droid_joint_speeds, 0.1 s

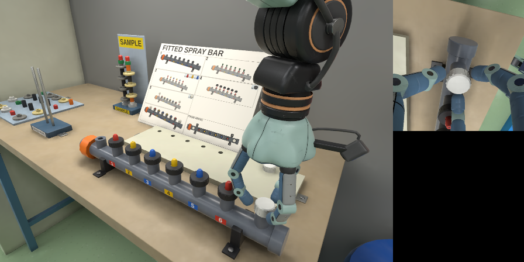R joints 27 27 107 5 41 168, 414 -212 95, -1 1 -100, -95 31 1, 38, tips 0 -27 147, 23 14 146, -24 13 147. Torso joints 287. Base. Camera 118 -289 353, 73 52 -43, 58 -81 1

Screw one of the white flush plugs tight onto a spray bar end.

[-0.01, 0.00, -0.01, -0.04, 0.01, -1.95, 0.73, 0.000, 0.000, 0.000, 0.000, 0.000, 0.000, 0.000, 0.000, 0.000, 0.000, 0.000, 0.000, 0.00]
